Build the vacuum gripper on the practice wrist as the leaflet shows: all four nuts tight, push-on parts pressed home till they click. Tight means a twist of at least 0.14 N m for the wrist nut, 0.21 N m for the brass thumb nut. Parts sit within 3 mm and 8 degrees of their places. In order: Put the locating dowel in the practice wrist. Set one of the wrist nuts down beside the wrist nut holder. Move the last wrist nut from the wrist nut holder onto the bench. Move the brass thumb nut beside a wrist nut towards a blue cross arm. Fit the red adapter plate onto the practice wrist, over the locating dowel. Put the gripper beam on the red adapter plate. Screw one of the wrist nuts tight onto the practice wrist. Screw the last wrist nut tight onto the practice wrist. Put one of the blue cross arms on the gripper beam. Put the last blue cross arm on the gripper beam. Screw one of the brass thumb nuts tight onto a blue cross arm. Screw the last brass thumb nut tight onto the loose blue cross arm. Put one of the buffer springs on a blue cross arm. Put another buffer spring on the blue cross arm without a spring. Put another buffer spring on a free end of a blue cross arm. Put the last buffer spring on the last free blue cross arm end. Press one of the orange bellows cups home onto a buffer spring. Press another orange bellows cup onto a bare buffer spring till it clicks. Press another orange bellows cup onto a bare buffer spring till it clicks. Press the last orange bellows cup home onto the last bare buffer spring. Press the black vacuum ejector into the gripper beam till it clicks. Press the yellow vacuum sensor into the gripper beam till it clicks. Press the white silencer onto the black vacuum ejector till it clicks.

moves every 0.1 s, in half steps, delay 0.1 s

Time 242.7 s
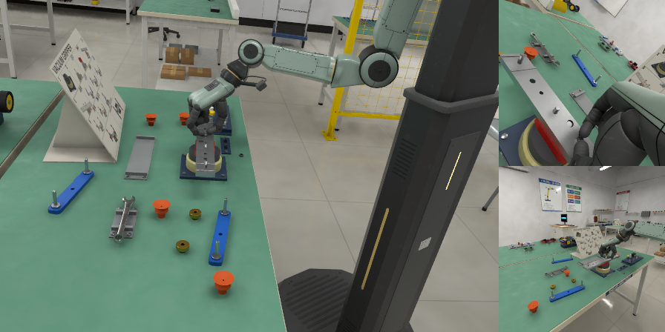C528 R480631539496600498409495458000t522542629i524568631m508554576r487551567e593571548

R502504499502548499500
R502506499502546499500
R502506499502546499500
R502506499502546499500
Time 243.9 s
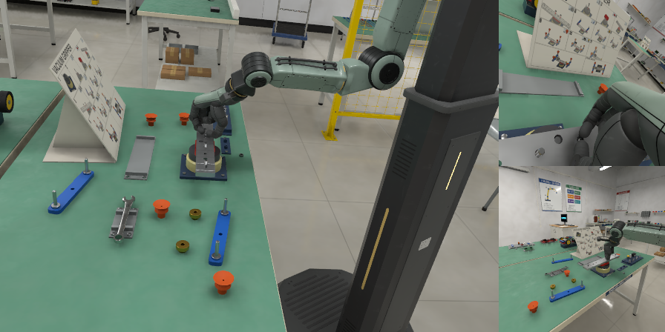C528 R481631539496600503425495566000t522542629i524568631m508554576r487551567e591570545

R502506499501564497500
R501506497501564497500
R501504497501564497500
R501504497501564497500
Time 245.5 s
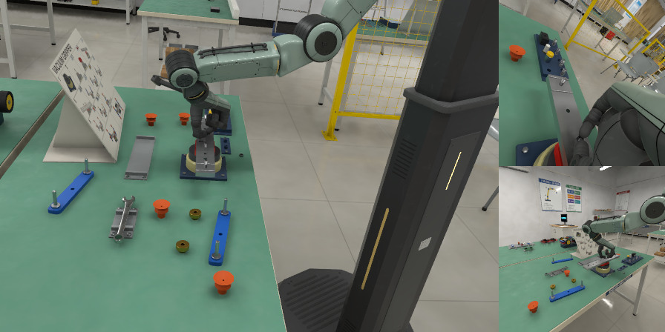C528 R482631538503600504558495582000t522542629i525568631m508554576r487551567e545553531

Rt500501500i500499500
Rt500499500i500501500
R500502500500494500500
R500502500500472500500t500498500i500502500
R501502502500450500500t500498500
R503502501500438500500t500495500i499505500
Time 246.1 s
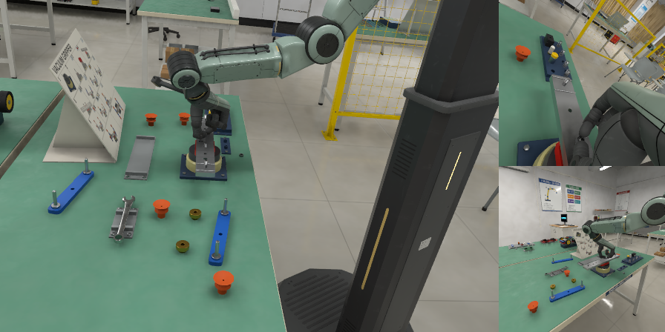C528 R481632538503600504550495587002t522541629i524569631m508554576r487551567e548555531

R504500502500436500500t500495500i499509499m500499506r500498505
R501500502500436500500t500497500i499506499m500498509r500497508
R498502504499436503500m500498509r500497508
R499502503499436503500i500499500m500500507r500499507
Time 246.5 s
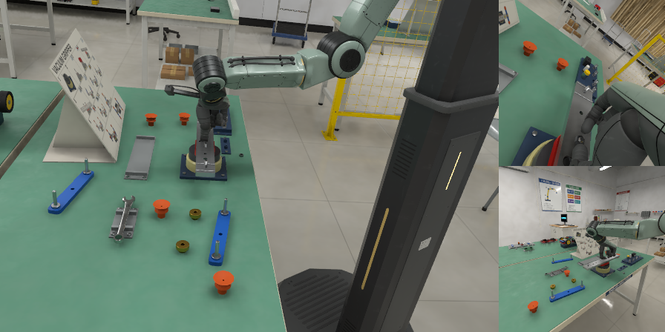C528 R481632539501600505497495600010t522536629i523577631m508552583r487549573e568565536

R501500502501436502500
R499500503501436502500r500500503
R498500501498436501500m500500502
R498502501498436501500r500500501
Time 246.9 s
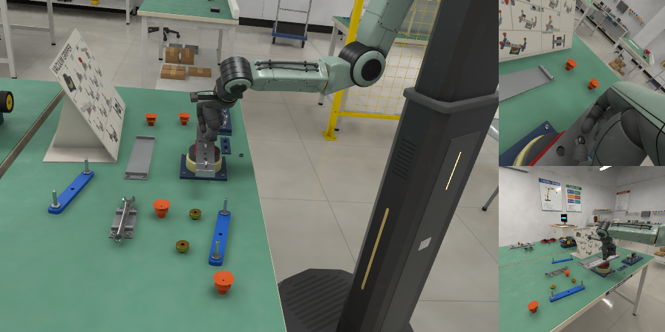C528 R481632539499600505456495590009t522536629i523576631m508552588r487548579e579569540

R498502501499436503500
R498500501498438504500
R498500501498440504500
R498500501499446503500
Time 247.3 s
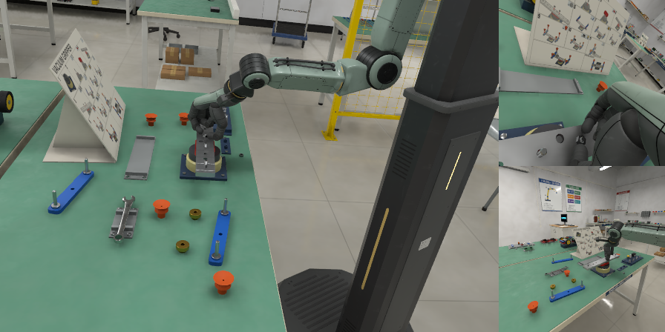C528 R481632539497600503419496558009t522536629i523576631m508552590r487548579e592571545

R498500501498450501500
R498500501498452501500
R498502501498454501500
R497500499498456501500
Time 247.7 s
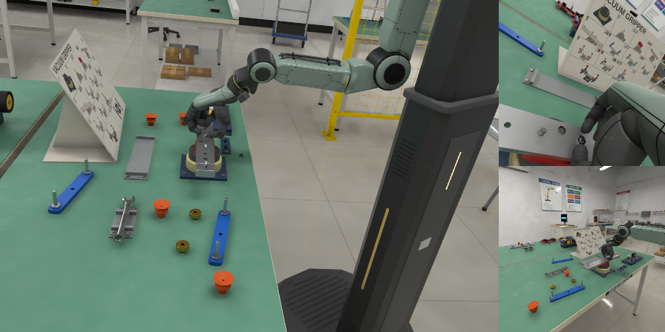C528 R480632539496600502403496522009t522536629i523576631m508552590r487548580e598571547

R497498499498456501500
R498498501498454501500
R498498501498454501500
R497500499498454501500
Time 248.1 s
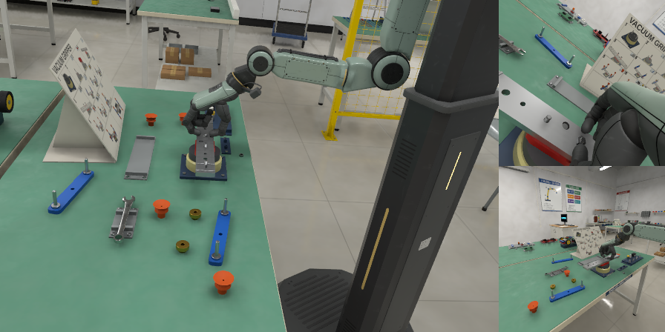C528 R480632539495600500401495487009t522536629i523576631m508552590r487548580e598571548

R499500498500450500500
R499500498500448500500
R500500500500444500500
R498500501500438500500
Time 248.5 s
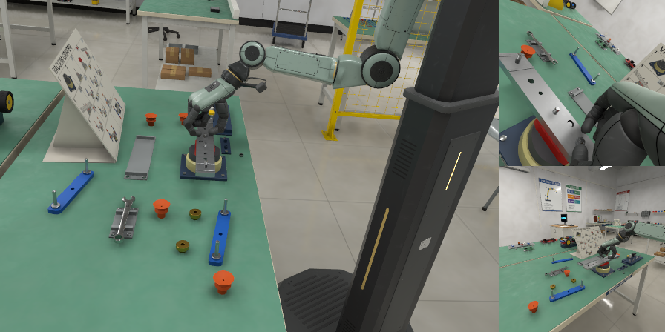C528 R480632539495600498413495451009t522536629i523576631m508552590r487548580e591571549

R497500499499436498500
R499498498499436498500
R499498498499436498500
R500500500499436498500
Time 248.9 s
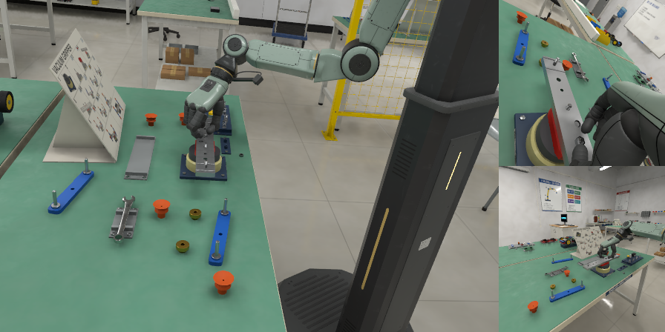C528 R479632538496600496451495413009t522536629i523576631m508552590r487548580e574567553

R500500500501436497500
R501500497501436497500
R501500497501436497500
R502500499502436499500
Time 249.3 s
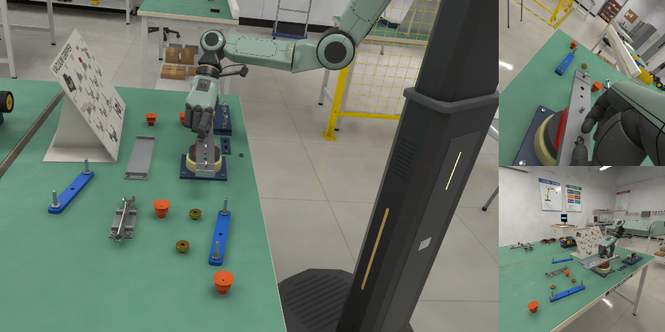C528 R480632538499600495498495400009t522536629i523576631m508552590r487548580e557561556

R502498499502436499500
R502498499501444497500
R502498499501468497500
hold
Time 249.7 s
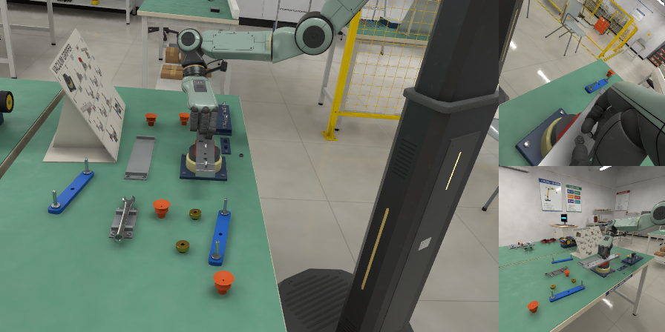C528 R480632537501600495540495409009t522536629i523576631m508552590r487548580e544554555

R501500502502498499500
hold
R500500500
Rt500502500i500498500
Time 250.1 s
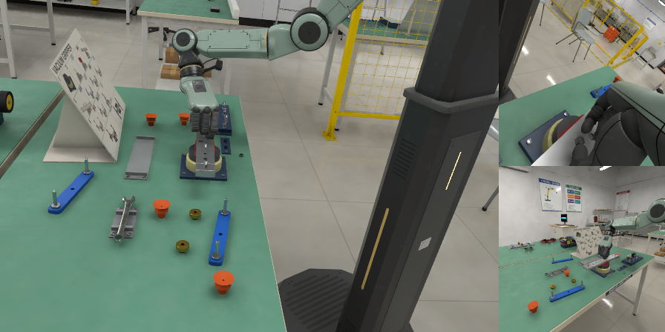C528 R480631538502600495542495409009t522536629i523576631m508552590r487548580e543553555

Rt500505500i500495500
Ri501495500
Ri501495500
Ri501495500
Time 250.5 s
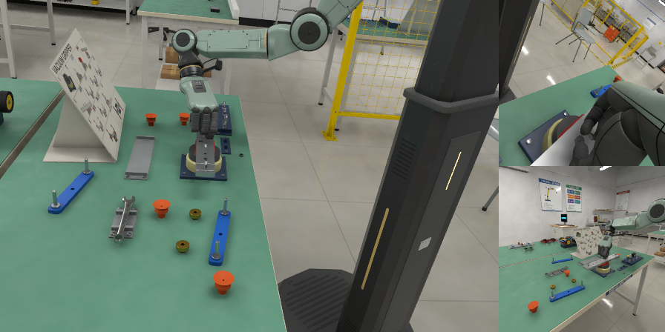C528 R480632537502600496542495409003t522540629i524572631m508552590r487548580e543553555

Rt500502500i500495500
Rt500503500i500495500
Rt500504500i500500499
Rt500500499i500498498
Rt501504497i501494496m500500498r500500498
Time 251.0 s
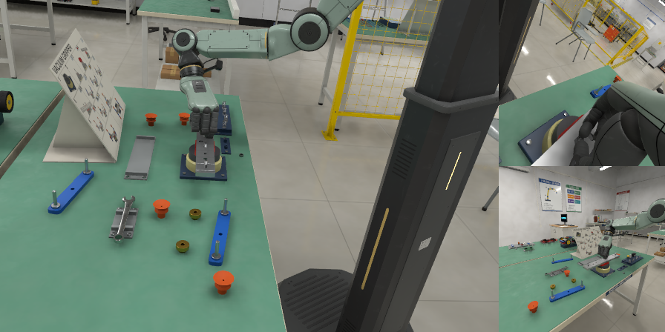C528 R480631537502600496542495409000t522543629i524569631m508552590r487548580e543553555

Rt501508495i502489495m500499496r500500496
Rt501510495i502488494
R500500500500506500500m500500496r500500496
R499500503500530500500t501511495m500500496r500500497
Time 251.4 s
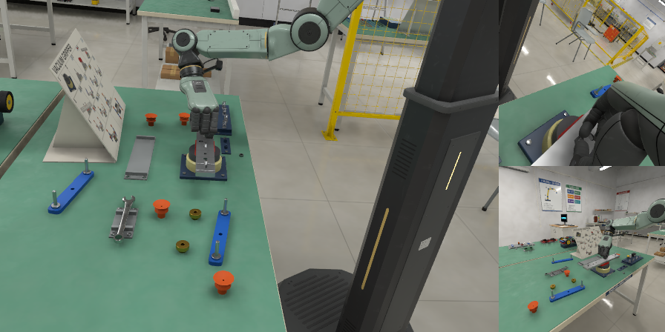C528 R480632537502600496542495409000t522542629i524568631m508551586r487548576e543553555

R499502503500554500500m500500496r500500497
R499502503500562500500m500500496r500501497
R499502503500564500500
R499502503500564500500m500500496r500501497
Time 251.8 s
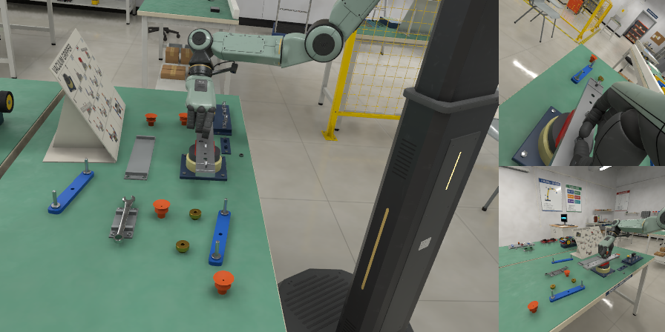C528 R480631538500600495497495400000t522542629i524568631m508552580r487549571e558562556

R501502502500564500500
R501502502500564500500m500501497r500501497
R501502502500564500500
R501504502501564502500
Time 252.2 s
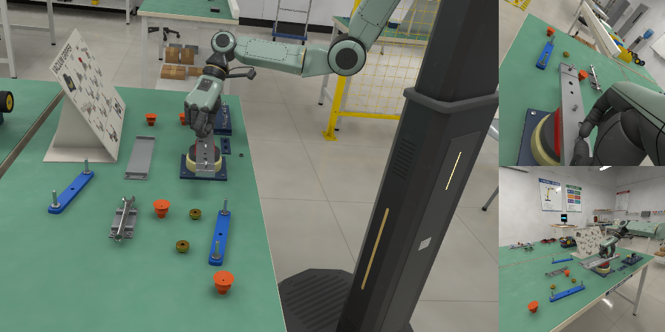C528 R479631538498600496455495411000t522542629i524568631m508552577r487550569e571566554

R501504502501564502500t502511494m500502499r500502499
R501504502500564500500
R503504501500562500500
R503504501500558500500
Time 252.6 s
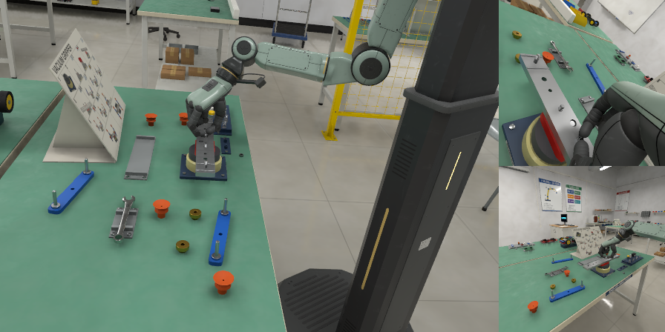C528 R480631539496600497415495447000t522542629i524568631m508554576r487552567e589570549

R502504499500554500500
R502504499501550502500
R502504499503548501500
R502506499502546499500
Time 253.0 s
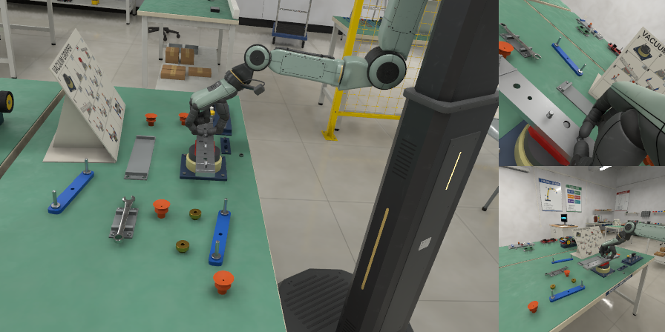C528 R480631539495600499402495479000t522542629i524568631m508554576r487552567e596571548

R502506499500546500500
R502506499500546500500
R502506499502546499500
R502506499502546499500
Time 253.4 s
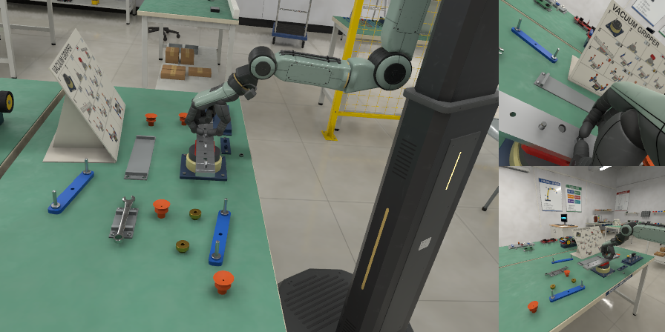C528 R480631539495600500401495514000t522542629i524568631m508554576r487552567e599571547

R502506499502548499500
R502506499502552499500
R502506499501556497500
R502506499501560497500
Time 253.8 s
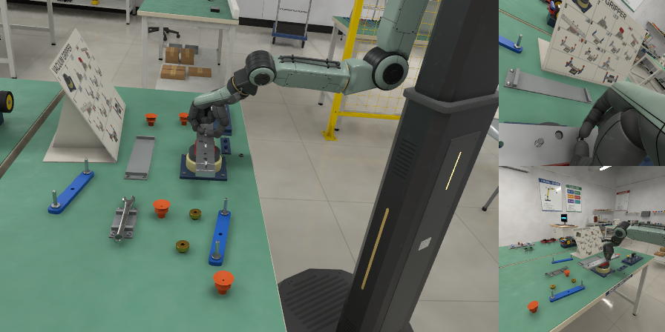C528 R481631539496600503417495555000t522542629i524568631m508554576r487552567e594571546

R502506499502562499500
R502504496502564499500
R501504497501564497500
R501504497501564497500
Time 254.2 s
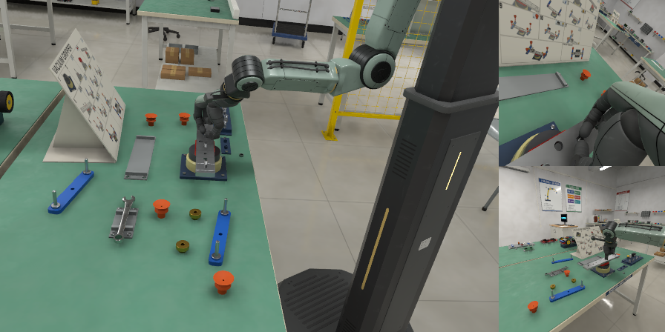C528 R481631539497600504447495585000t522542629i524568631m508554576r487552567e585570542

R501504497501564497500
R501504497501564497500
R501504497501564497500
R501504497501564497500
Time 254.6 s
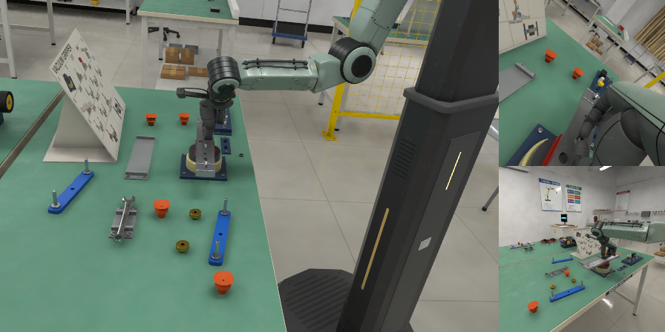C528 R481631539499600505493495600000t522542629i524568631m508554576r487552567e570566536

R500504496501564497500
R498502497499564498500
R499502498499564498500
R499502498501554497500
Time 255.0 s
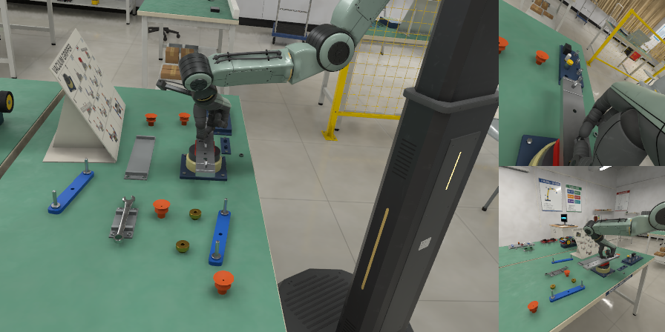C528 R482631538502600504547496588000t522542629i524568631m508554576r487552567e550556532

R499502498501530497500
hold
hold
Rt501510495i502490495
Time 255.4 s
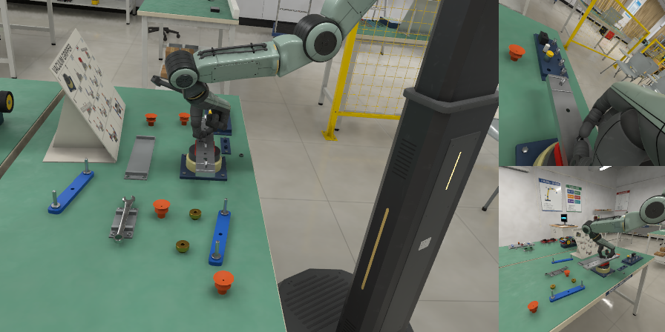C528 R482632538503600504558495581000t522542629i524568631m508554576r487552567e545553531

R500502500500498500500t501504498i501496498
Rt500499500i500501500
R500502500500494500500
R498502501499472498500
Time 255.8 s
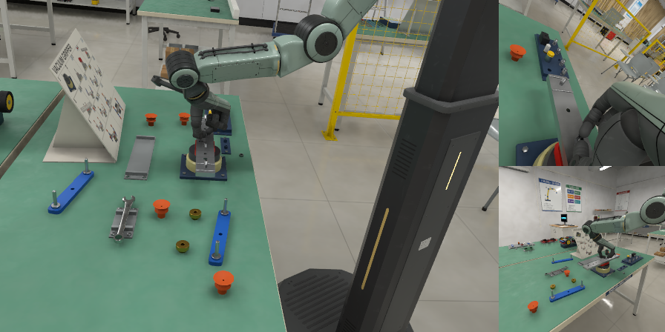C528 R482632538503600504557495582001t522541628i525568631m508554576r487552567e546554531

R501502502499450498500t500498500i500502500
R503500501500440500500t500497500i499503500
R501500502499436503500t500494500i499508500m500499503r500499502
R501502502499436503500m500498508r500497507
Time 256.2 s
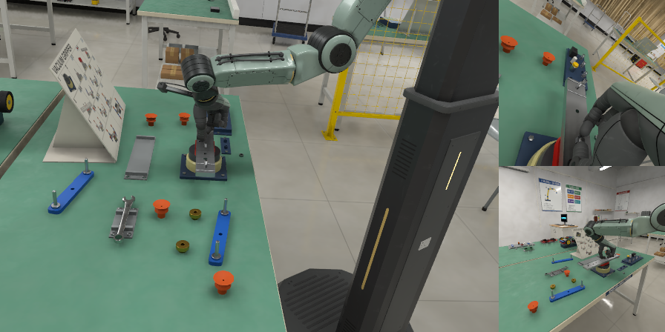C528 R481632538502600504522495597005t522539628i524571631m508554576r487552567e555559532

R499502503501436502500t500498500i500504499m500498509r500497508
R499500503501436502500m500499508r500498508
R499500503499436503500t500501500m500500506r500499506
R501502502499436503500
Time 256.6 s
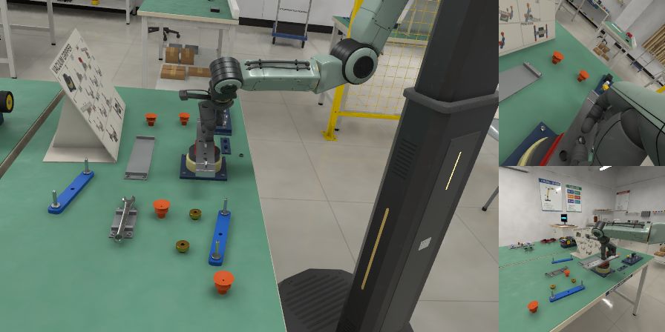C528 R481632539499600505467495594009t522536628i524576630m508552587r487548577e576568539

R501502502499436503500
R498500501499436503500m500500501r500500501
R497500502499438503500
R498500501498438501500
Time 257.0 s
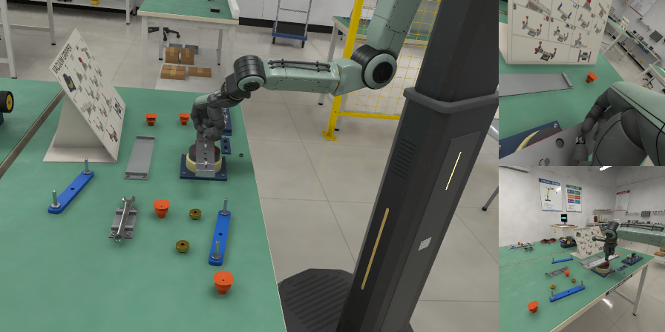C528 R481632539497600504431495572009t522536629i524576630m508552589r487548579e587570543

R498500501498440501500
R498500501499444503500
R498500501499450503500
R498500501498454501500
